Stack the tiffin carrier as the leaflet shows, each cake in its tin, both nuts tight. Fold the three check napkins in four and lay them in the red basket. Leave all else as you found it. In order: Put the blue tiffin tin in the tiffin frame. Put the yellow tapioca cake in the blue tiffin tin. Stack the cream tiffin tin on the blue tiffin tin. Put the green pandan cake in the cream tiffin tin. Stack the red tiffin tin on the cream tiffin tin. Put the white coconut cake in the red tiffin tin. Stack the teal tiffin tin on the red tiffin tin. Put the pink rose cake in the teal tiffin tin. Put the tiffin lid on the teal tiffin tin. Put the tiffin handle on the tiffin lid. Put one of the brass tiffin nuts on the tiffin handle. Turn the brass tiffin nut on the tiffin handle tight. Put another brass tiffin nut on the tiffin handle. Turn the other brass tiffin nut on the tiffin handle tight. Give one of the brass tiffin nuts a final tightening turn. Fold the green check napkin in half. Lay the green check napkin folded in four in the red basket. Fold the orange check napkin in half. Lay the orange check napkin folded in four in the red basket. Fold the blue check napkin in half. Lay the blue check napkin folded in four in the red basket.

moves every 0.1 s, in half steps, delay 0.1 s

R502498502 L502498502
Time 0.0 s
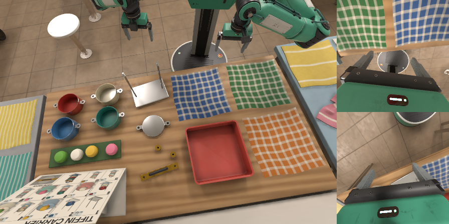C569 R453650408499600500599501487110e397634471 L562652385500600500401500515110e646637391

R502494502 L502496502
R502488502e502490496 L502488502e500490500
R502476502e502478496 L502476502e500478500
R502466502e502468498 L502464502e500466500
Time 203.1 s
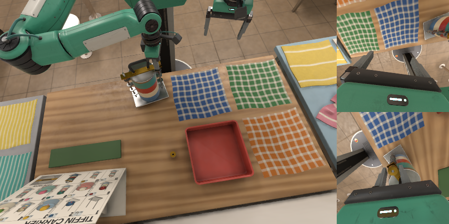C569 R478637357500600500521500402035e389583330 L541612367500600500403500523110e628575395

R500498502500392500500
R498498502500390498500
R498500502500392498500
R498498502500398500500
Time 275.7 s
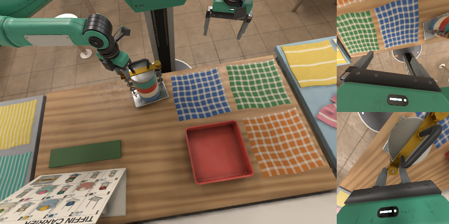C569 R442637345500600500595500470035e349578352 L541612366500600500403500523110e628575395

R500498502
hold
R500498502500502500496
hold
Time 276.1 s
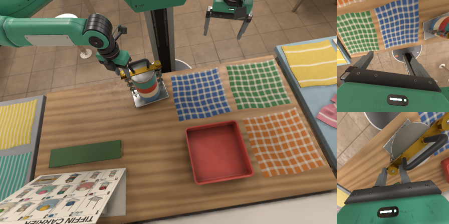C569 R442637345500600500596500471034e349578352 L541612366500600500403500523110e628575395

R500498502500500500496
R500500502500500500496
R500500502500500500496
R500500502500500500496
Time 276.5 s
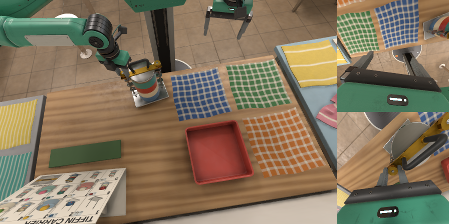C569 R442637345500600500596500471027e350578352 L541612366500600500403500523110e628575395

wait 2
R500500502500502500500
R500500502500530500500
R500500502500570500500
R500500502500596500500
R500500502500604500500e498502500
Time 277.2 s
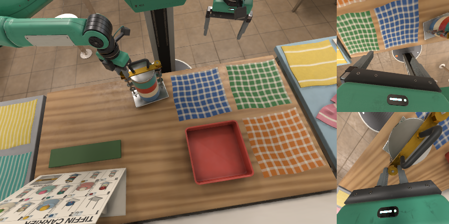C569 R442637345500600500576500435027e349579352 L541612366500600500403500523110e628575395

R500498502500604500500
R500498502502604500500
R500498502502606500500
R500498502500604500500e504500498
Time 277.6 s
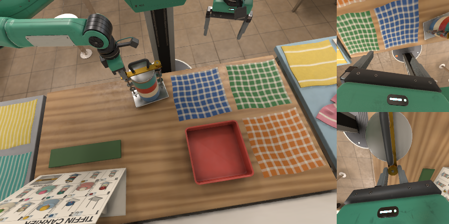C569 R442637345500600500520500402027e349580353 L541612366500600500403500523110e628575395

R500498502500604502500
R500498502500604500500
R500498504500576500500
R500498504500534500500
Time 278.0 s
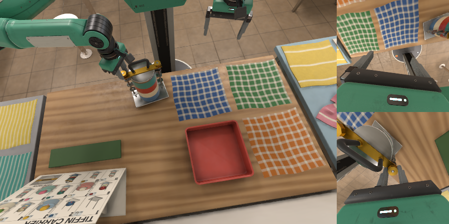C569 R442637345500600500446500416027e349581353 L541612366500600500403500523110e628575395

hold
hold
R500498504500500500515
R500498504500500500508
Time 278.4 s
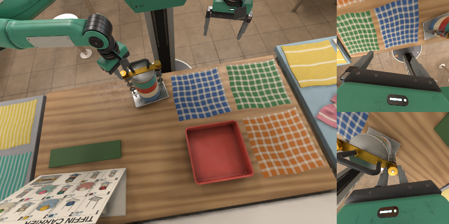C569 R442637345500600500443500418027e349581352 L541612366500600500403500523110e628575395

R500498502500498500500
R500500502500468500500
R500500500500430500500
R498498502500404500500e502490498
